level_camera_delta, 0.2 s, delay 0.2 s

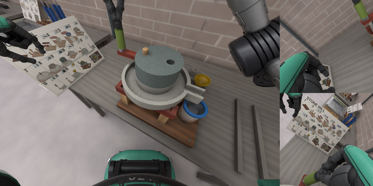R -66 94 342, -1 100 0, -84 0 54, 0, tips 15 40 124, 23 51 126, 6 51 125, -10 40 66, -21 39 60. L -330 175 267, 11 97 23, -41 26 -88, 13, tips 15 -27 124, 15 -68 125, 7 -43 74, -10 -40 66, -22 -39 59. Base. Head 0 42. Camera 470, 0 82 57, 100 0 0

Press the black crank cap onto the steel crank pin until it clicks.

R502514499500500500500t500504499i500497499m500498499r500500497l501500497 L500500500500500500501t500500500i500500500m500500500r500500500l500500499 B500500500 E501500
